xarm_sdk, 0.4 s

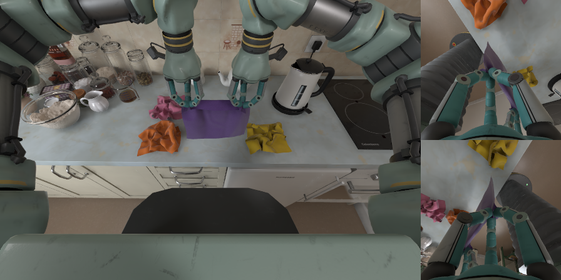R 447 -96 1183, 0 0 -100, -100 2 0, 1, tips 0 -4 146, 7 8 146, -9 6 143. L 450 64 1183, 0 0 -100, 100 -2 0, 0, tips 0 3 146, 0 -10 144, -10 -7 144. Base. Head 0 55. Camera 99 -2 1490, 57 0 -82, 0 -100 0
right.set_servo_cartesian([446.8, -96.0, 1183.2, -179.9, 0.1, -91.4])
right.set_gripper_position(5)
right.move_thumb(0.0, -4.0, 145.8)
right.move_index(7.0, 7.8, 145.8)
right.move_middle(-8.8, 6.3, 142.8)
left.set_servo_cartesian([449.7, 64.1, 1183.2, -179.9, -0.1, 88.9])
left.set_gripper_position(3)
left.move_thumb(0.0, 3.3, 146.4)
left.move_index(-0.1, -9.6, 143.7)
left.move_middle(-9.8, -6.7, 144.4)
base.move(0.0, 0.0, 0.0)
head.move(0.0, 55.1)

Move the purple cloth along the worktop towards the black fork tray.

right.set_servo_cartesian([446.5, -95.4, 1183.3, -179.9, 0.1, -91.4])
right.set_gripper_position(237)
right.move_thumb(0.0, 27.4, 120.7)
right.move_index(-28.5, -16.6, 108.6)
right.move_middle(21.5, -11.9, 115.1)
left.set_servo_cartesian([449.6, 64.8, 1183.3, -179.9, 0.0, 88.9])
left.set_gripper_position(265)
left.move_thumb(0.0, -29.5, 119.5)
left.move_index(-28.9, 16.4, 109.8)
left.move_middle(24.2, 14.3, 112.4)
base.move(0.9, 23.9, 0.0)
head.move(0.1, 54.9)
